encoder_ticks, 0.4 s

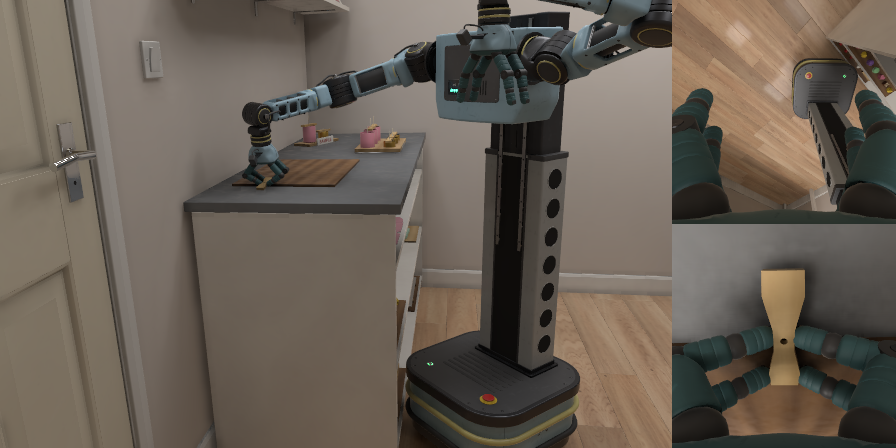R joints 60 55 -66 69 -110 91 -123, 505 -443 819, -12 -12 -99, 70 -72 0, 10, tips 19 -13 108, 19 13 108, -19 18 108, -19 -17 108. L joints 144 75 -117 124 -65 104 -41, 349 290 1095, 0 0 -100, 0 -100 0, 112, tips 19 66 131, 19 -66 131, -19 -66 131, -19 66 131. Torso joints 673. Base. Camera 1225 1104 1171, -51 -82 -27, -84 53 -4
2730,2677,1297,2829,791,3081,648,10,19,-13,108,19,13,108,-19,18,108,-19,-17,108,3690,2901,715,3461,1314,3229,1583,112,19,66,131,19,-66,131,-19,-66,131,-19,66,131,673,0,0,2048

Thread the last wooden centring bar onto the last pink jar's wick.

2766,2700,1311,2868,804,3137,655,7,19,-12,107,19,11,106,-19,14,107,-19,-14,107,3690,2902,716,3462,1314,3230,1583,112,19,66,131,19,-66,131,-19,-66,131,-19,66,131,673,0,0,2048
